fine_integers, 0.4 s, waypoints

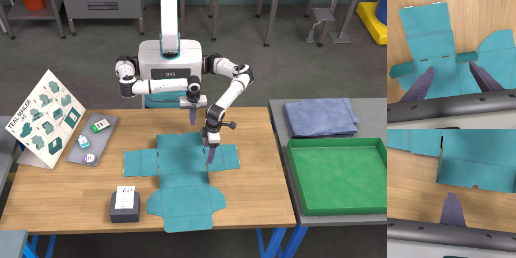R 343 105 93, 0 0 -100, 4 -100 0, 0. L 574 167 127, 2 -8 -100, 100 5 1, 90. Base. Camera 1663 7 1491, -67 5 -74, 5 100 2
34256,10548,9289,31390,705,-2,0,57372,16652,12697,21158,22324,-645,9039,0,0,0

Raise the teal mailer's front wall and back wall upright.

34200,10900,8471,31405,820,876,38,62290,16851,10322,21028,22165,-155,9039,10,1,1
